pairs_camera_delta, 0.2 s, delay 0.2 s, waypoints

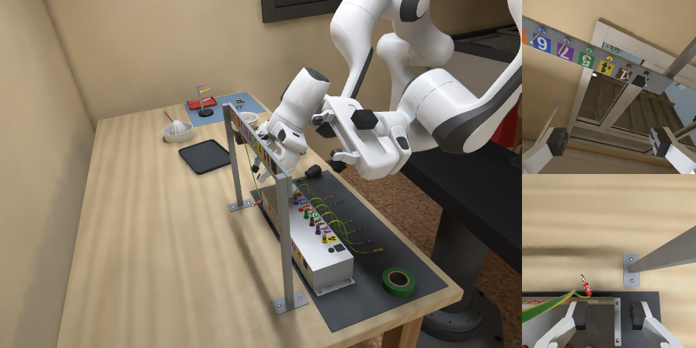R -6 -4 881, -50 82 28, -33 -48 82, 40. L 129 -72 654, -93 9 -36, 29 77 -56, 80. Camera 586, -9 -84 -53

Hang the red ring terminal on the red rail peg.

R: position x=+26 y=-52 z=+3 rotation rx=+0.4 ry=+0.3 rz=-0.1 grip=+40 | L: position x=+0 y=+1 z=+0 rotation rx=+0.2 ry=-0.1 rz=-0.1
